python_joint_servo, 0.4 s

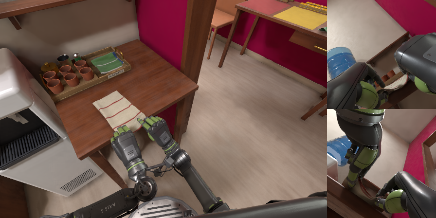R joints -4 -1 -19 81 155 -49 -158, 447 31 20, 79 60 -7, 1 10 99, 0, tips 16 39 125, 20 52 126, 6 45 63, -10 43 56, -22 41 51. L joints 11 19 -72 108 -81 -95 86, 404 96 21, 80 33 -50, -47 -18 -87, 1, tips 16 -35 123, 16 -59 124, 6 -43 73, -10 -40 65, -21 -39 59. Torso joints 374. Base. Head -8 52. Camera 94 -10 535, 61 -9 -79, -14 -99 0
right.servo_j([-0.075, -0.023, -0.338, 1.418, 2.699, -0.858, -2.763])
right.gripper.move(0.000)
right.move_thumb(0.016, 0.039, 0.125)
right.move_index(0.020, 0.052, 0.126)
right.move_middle(0.006, 0.045, 0.063)
right.move_ring(-0.010, 0.043, 0.056)
right.move_little(-0.022, 0.041, 0.051)
left.servo_j([0.187, 0.337, -1.254, 1.887, -1.417, -1.652, 1.499])
left.gripper.move(0.001)
left.move_thumb(0.016, -0.035, 0.123)
left.move_index(0.016, -0.059, 0.124)
left.move_middle(0.006, -0.043, 0.073)
left.move_ring(-0.010, -0.040, 0.065)
left.move_little(-0.021, -0.039, 0.059)
torso.move(0.374)
base.move(0.000, 0.000, 0.000)
head.move(-0.140, 0.908)

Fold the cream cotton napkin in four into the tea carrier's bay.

right.move_thumb(0.017, 0.057, 0.119)
right.move_index(0.019, 0.035, 0.119)
right.move_little(-0.021, 0.041, 0.051)
left.servo_j([0.182, 0.335, -1.258, 1.883, -1.423, -1.655, 1.504])
left.gripper.move(0.000)
left.move_thumb(0.016, -0.048, 0.119)
left.move_index(0.018, -0.047, 0.120)
left.move_middle(0.006, -0.044, 0.072)
left.move_little(-0.021, -0.039, 0.058)
head.move(-0.142, 0.907)
